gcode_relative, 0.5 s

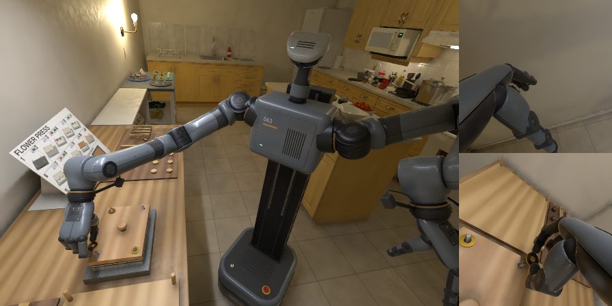R 735 -273 980, 0 0 -100, 78 63 0, 8, tips 17 28 108, 25 61 109, 6 44 68, -13 41 60. L 379 443 1116, -1 0 -100, -50 -87 1, 96, tips 17 13 122, 29 -106 123, 6 -107 125, -18 -107 121. Camera 839 223 1548, -72 -45 -53, -57 82 8

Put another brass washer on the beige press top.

T1 G91 G1 X0.0 Y2.3 Z-21.4 A0.0 B0.0 C0.0 S5.1
T2 G91 G1 X-0.2 Y0.2 Z0.0
